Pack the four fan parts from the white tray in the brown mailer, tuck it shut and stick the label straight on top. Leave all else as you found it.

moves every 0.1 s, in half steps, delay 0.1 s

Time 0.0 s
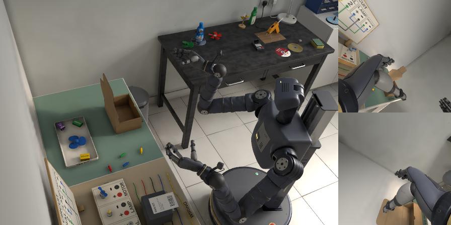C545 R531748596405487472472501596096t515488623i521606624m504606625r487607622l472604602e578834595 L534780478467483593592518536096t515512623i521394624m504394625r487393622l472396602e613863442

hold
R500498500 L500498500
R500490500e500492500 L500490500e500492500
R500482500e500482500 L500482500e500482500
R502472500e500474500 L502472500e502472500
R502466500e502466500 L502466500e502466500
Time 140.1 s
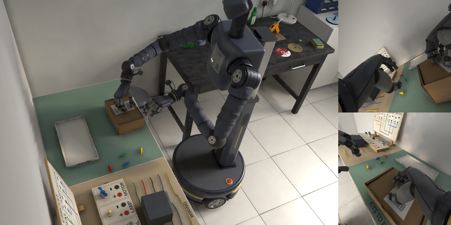C545 R468816566533588466442491419030t515524624i521569625m504570625r488570621l472572609e511778668 L497802544446575461560566544040t515480625i524426625m506425625r490460566l478461560e581805509

R476486548
R463494567
R473516553r501500499
R491530520
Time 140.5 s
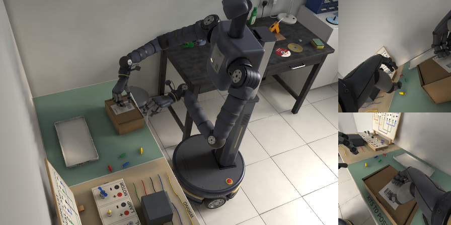C545 R463814577534588467441493419030t515524624i521569625m504570625r487570623l472572609e511777673 L497802544446575461560566544040t515480625i524426625m506425625r490460566l478461560e581805509

R500526500
R502522500502500500500
R503524503490498506500r499501501
R504524507481498512500r498501501
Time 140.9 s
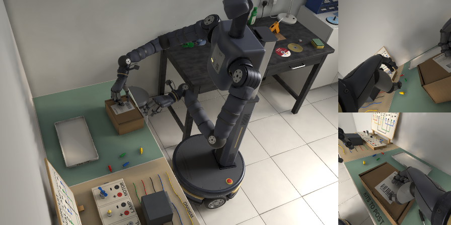C545 R462816577532588466442490419030t515524624i521569625m504570625r489568620l472572609e513779674 L497802544446575461560566544040t515480625i524426625m506425625r490460566l478461560e581805509

R506524508485500509500
Rr498502502
Rr498501502
R500520498r498501502
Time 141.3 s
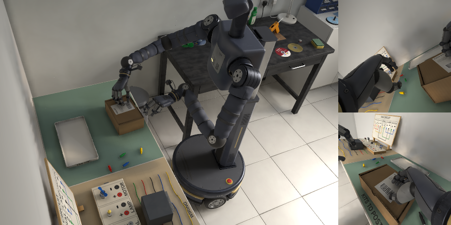C545 R463816578526586457443478421029t516526624i521569625m504570625r488569620l472572609e516782676 L497802545446575461560567544040t515480625i524426625m506425625r490460566l478461560e581805509

R500518500r498502502
R502500500t499498500r498503502e497492505
R502482500t499493500i500504500m500504500r498508502l500504500e492484508
R500472502t499489500i500510500m500510500r499511502l500510500
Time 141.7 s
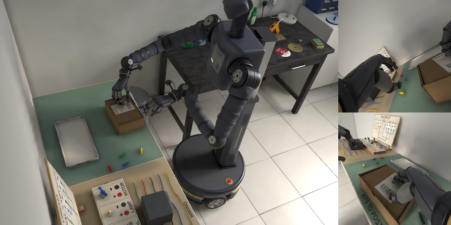C545 R463816578527587458443479420031t515524624i521569625m504570625r486570622l472572609e515780677 L497802544446575461560566544040t515480625i524426625m506425625r490460566l478461560e581805509

R501468506498500500500t500492500r501510500
R501460521496504501500r502504499
R501450537493508502500
R503446556489514503500
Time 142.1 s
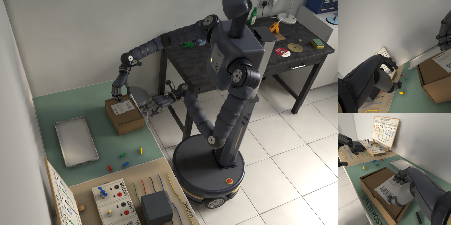C545 R463808581526586456442477422049t515515624i521579625m504579625r487580622l472582609e516777683 L497802544446575461560566544040t515480625i524426625m506425625r490460566l478461560e581804509

R503446571484518506500
R504446577482518508500
R504446577482518506500
R504450575482520506500
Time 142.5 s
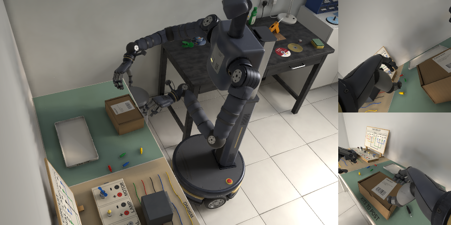C545 R463796596515581444434466433050t515515624i521579625m504580625r488580622l472582609e525775699 L497802544446575461560566544040t515480625i524426625m506425625r490460566l478461560e581804509

R504454569484518506500
R502466552488514505500e535474550
R500478535491508502500
R500490516496504501500
